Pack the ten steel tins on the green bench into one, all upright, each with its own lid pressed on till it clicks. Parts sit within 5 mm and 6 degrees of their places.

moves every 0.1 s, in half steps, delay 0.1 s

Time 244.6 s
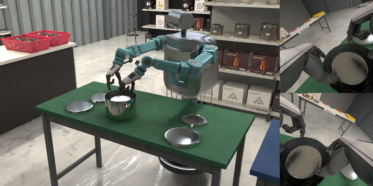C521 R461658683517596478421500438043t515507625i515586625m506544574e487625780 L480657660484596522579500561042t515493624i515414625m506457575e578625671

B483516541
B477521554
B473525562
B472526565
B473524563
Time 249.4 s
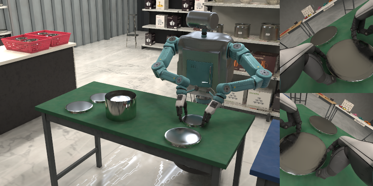C521 R566697656520597488447500415046t512504624i514586625m506544571e534649748 L595697638480597512552500585043t511493624i514413626m506457573e686643678

Li501504500m500500497
Rm500500497
R506502498 L495502504m500500497
R506494498m500500497 L495494504
R505472496 L494474502m500500497
R504448493e492472492 L492448500
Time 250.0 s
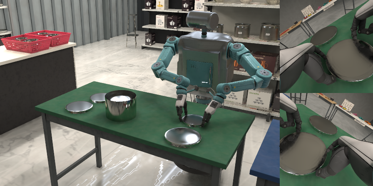C521 R566697656520597488447501415045t512505624i514586625m506544567e534649748 L595697638480597512552500585042t512492624i514413625m506456568e686643678

R502428491 L491428498
R499418490 L488420495
R499414490 L488416495e490462486
R499414490 L488414495
R499414490 L488414495
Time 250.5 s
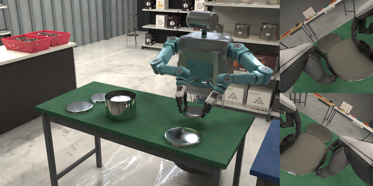C521 R564680654520597487447500415045t512505624i514587625m506544566e532641745 L594680637480597512552501586042t511492624i514413625m506457566e686636676

R499414488 L488414495
R499418488e504448486 L488418495
R502426491 L489428497
R503452495 L490456501
L492482502
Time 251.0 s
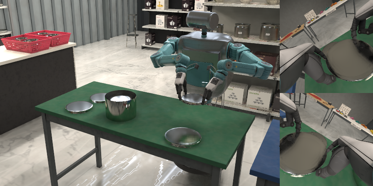C521 R563659652520597487447500415045t512505624i514586625m506544566e532629742 L592659634480597512552501586042t512492624i514412625m506457566e682628674

hold
hold
B501499499
B505494494
B512485483
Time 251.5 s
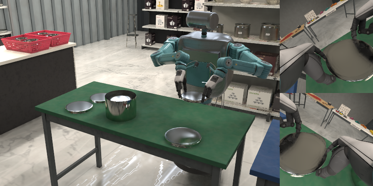C521 R562657652520597487447500415045t512505624i514587625m506544566e532628742 L591657634479597512552501585042t511492624i514412625m506457566e681627673

R501498498499498498500 B520474471
R499500498 B527465460
B533458453
B536453448
B536451446
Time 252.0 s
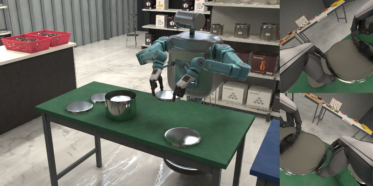C521 R521657660518597485436500423045t512505624i514587625m506544566e507628752 L547657639481597515563500577042t511492624i514412625m506457566e647627666

B535452447
L498496507 B533456452
B529463458
B523471467
B515481478
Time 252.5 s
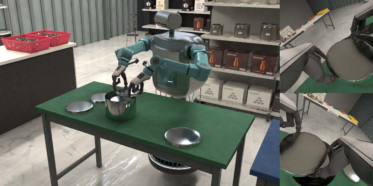C521 R467657681516597482423500436045t512505624i514587625m506544566e469628774 L489657655485597518576500565042t511492624i514412625m506457566e591627663

B506492490
hold
Rt505505500i501494500m500501500
hold
hold
